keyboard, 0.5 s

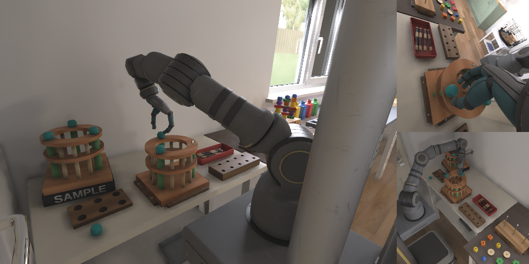R -125 252 720, -19 98 6, 94 20 -29, 31, tips 11 17 105, 21 61 105, 5 61 105. Base. Camera 442, 1 34 94, 100 -3 0

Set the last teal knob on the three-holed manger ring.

> a53 r14 s124 q46 l4 z11 middle 1 1 0
